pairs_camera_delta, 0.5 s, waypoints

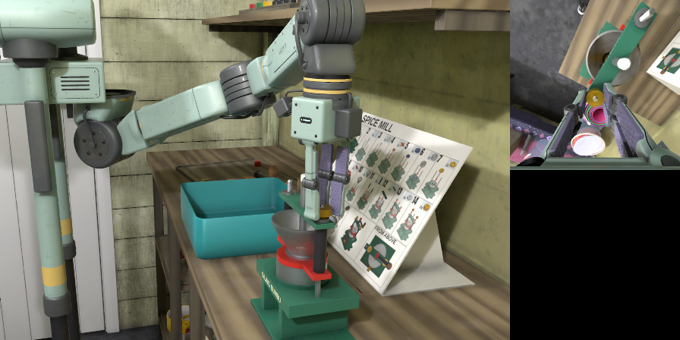R 92 46 716, -2 97 26, 70 -17 70, 27. Base. Camera 448, 1 -97 -25

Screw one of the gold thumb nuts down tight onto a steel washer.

position x=+2 y=+0 z=+0 rotation rx=-1.2 ry=+62.0 rz=+16.3 grip=-10 | base forward=+0 left=+0 turn_left=+0.0
